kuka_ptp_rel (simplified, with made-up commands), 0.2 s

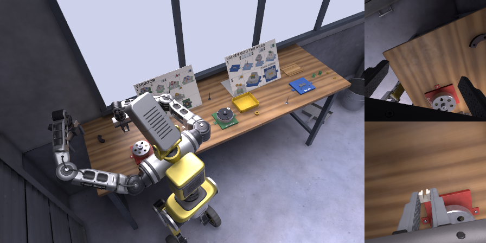R joints 91 3 -83 66 -92 97 80, 496 30 113, 1 0 -100, -29 -96 0, 17. L joints 131 46 -113 77 -65 104 -114, 471 309 286, 0 0 -100, 61 -80 0, 110. Torso joints 344. Base. Camera -576 327 1371, 53 -36 -77, -65 -75 -9

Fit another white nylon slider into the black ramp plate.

R: PTP_REL {A1 -0.12, A2 9.39, A3 0.96, A4 13.18, A5 1.49, A6 1.61, A7 -0.51}
R: GRIP(0.0)
L: PTP_REL {A1 0.02, A2 0.15, A3 -0.01, A4 0.06, A5 -0.03, A6 -0.01, A7 -0.07}
